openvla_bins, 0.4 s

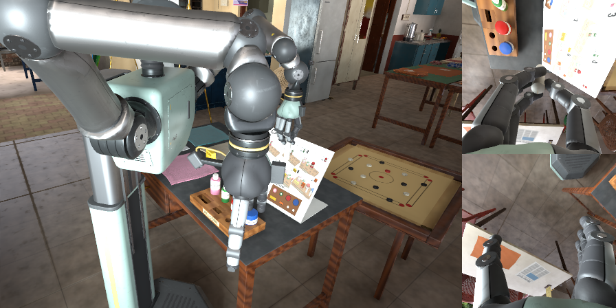R 19 125 525, -4 89 45, 22 -43 88, 126, tips 0 -75 145, 23 74 147, 0 74 147, -23 74 147. L 202 -54 1098, -3 89 45, 79 -25 56, 17, tips 0 17 144, 23 3 144, 0 -17 147, -23 2 144. Base. Camera 1565, 4 -89 -45

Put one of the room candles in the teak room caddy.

128 128 128 128 128 128 255 128 128 128 128 128 128 128 128 128 128 128 128 86 180 117 128 128 128 4 128 128 128 128 128 128 128 128 128 128 128 128 128 128 128
